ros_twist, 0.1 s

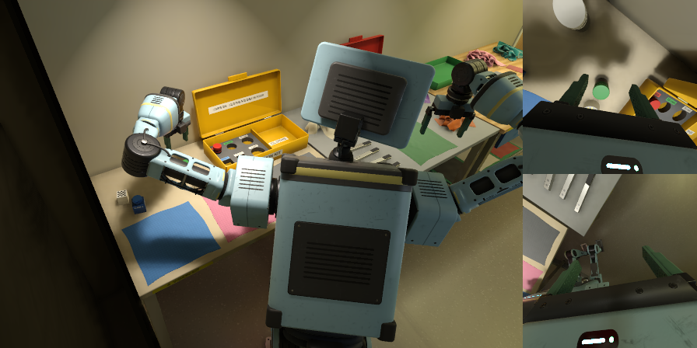R 359 -346 1111, 0 0 -100, 0 -100 0, 110. L 403 581 928, 9 7 -99, 84 -54 3, 74. Base. Camera -641 172 1742, 74 5 -67, 10 -99 4

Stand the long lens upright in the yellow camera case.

right_twist: {linear: {x: 0.000, y: 0.000, z: 0.000}, angular: {x: 0.00, y: 0.00, z: 0.00}}
right_gripper: {position: 0.110}
left_twist: {linear: {x: -0.037, y: 0.183, z: -0.018}, angular: {x: 0.05, y: -0.02, z: -0.32}}
left_gripper: {position: 0.074}
cmd_vel: {linear: {x: 0.000, y: 0.000}, angular: {z: 0.00}}
